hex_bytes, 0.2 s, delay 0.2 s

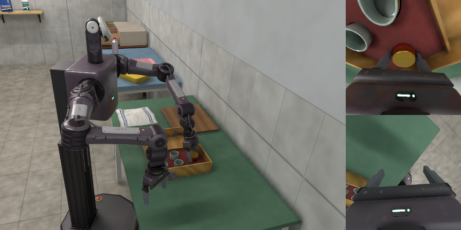R -34 869 901, 0 100 0, -58 0 -82, 110. L 160 980 1320, 23 97 -12, 46 0 89, 69. Base. Camera 1027, 2 48 88, 100 -5 0

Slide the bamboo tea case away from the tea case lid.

79B6EF8378037FD7131BF7B383867A83C8168A2668800800800
